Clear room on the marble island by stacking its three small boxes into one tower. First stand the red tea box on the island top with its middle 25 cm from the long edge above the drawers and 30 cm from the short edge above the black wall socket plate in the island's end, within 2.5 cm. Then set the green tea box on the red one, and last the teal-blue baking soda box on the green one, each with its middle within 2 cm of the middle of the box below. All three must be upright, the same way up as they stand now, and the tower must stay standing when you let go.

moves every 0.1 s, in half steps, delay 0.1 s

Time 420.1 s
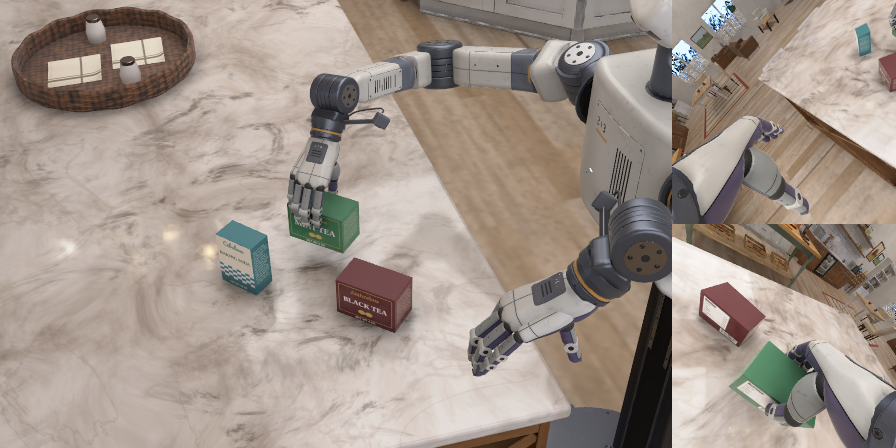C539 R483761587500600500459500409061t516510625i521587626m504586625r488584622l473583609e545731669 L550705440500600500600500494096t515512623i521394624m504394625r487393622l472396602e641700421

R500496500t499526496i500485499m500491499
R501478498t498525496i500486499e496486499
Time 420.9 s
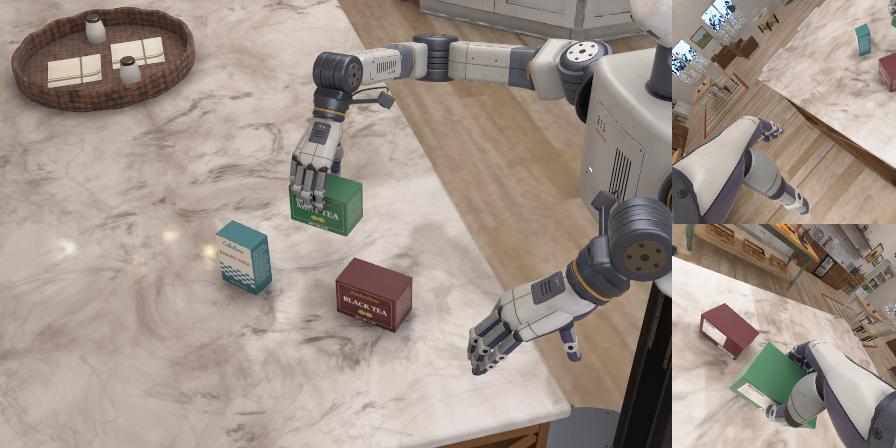C539 R486747582500600500459500409062t514509624i521586625m504585625r487584621l473583609e541725666 L550705440500600500600500494096t515512623i521394624m504394625r487393622l472396602e641700421

R552482402
R555492401
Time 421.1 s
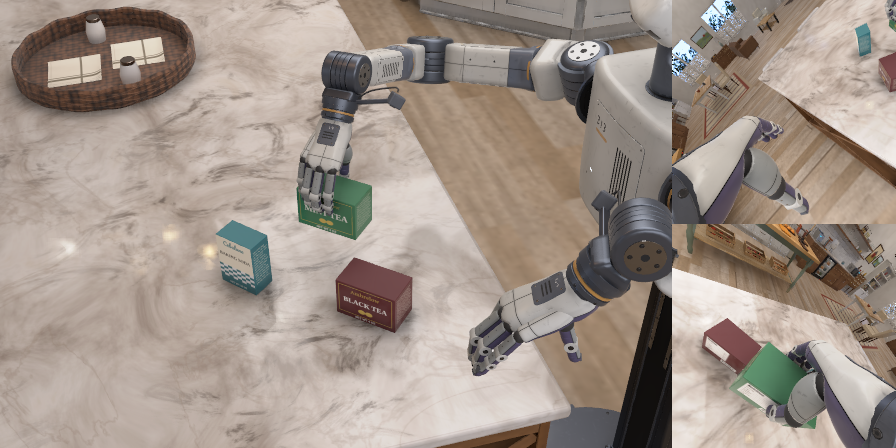C539 R490743573500600500459500409062t515509624i521586625m504585625r487584621l473583609e538724661 L550705440500600500600500494096t515512623i521394624m504394625r487393622l472396602e641700421

R552496405
R549502410500502500500
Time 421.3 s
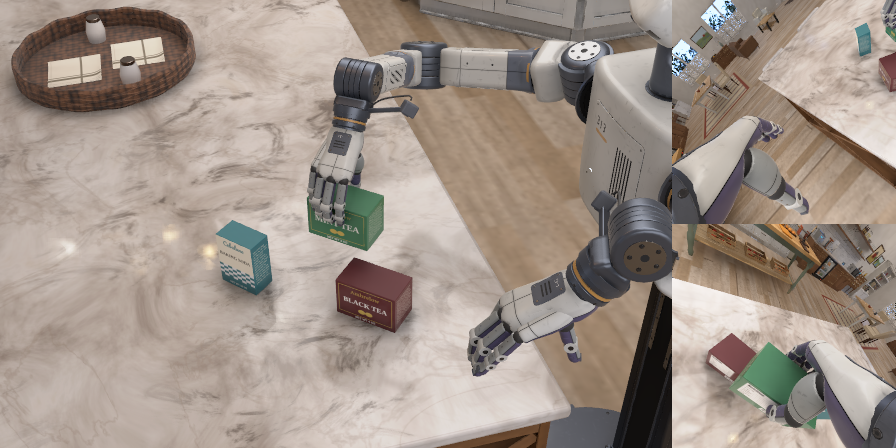C539 R495743564500600500459500409062t515509624i521586625m504585625r487584621l473583609e534725656 L549705440500600500600500494096t515512623i521394624m504394625r487393622l472396602e641700421

R542508419e475500448
R533518440
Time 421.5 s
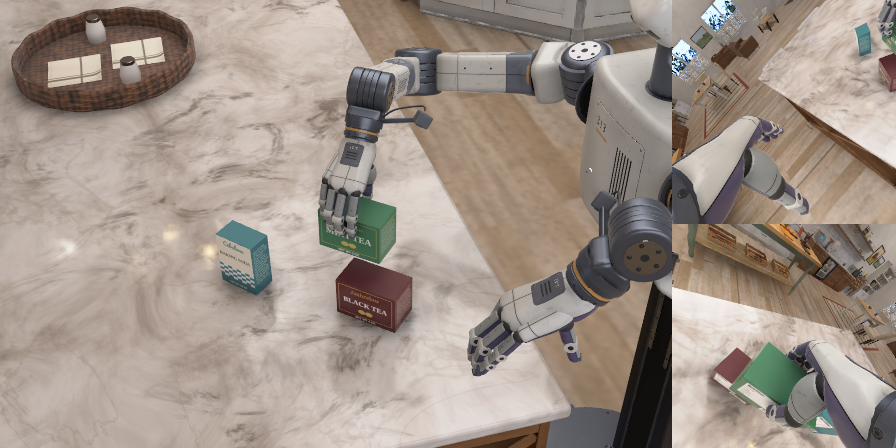C539 R500742555500600500459500409062t515509624i521586625m504585625r487584621l473583609e531725650 L550705440500600500600500494096t515512623i521394624m504394625r487393622l472396602e641700421

R521522463
R510518482
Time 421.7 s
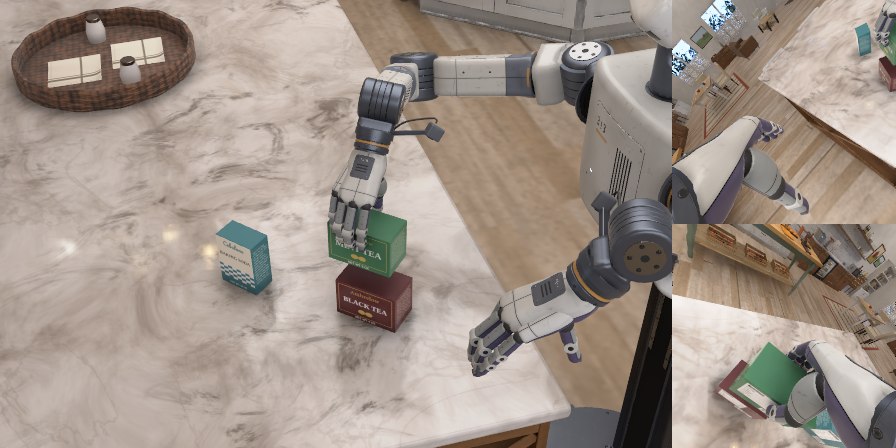C539 R504744548500600500458500409062t515509624i521586625m504585625r487584621l473583609e529725646 L550705440500600500600500494096t515512623i521394624m504394625r487393622l472396602e641700421

hold
hold
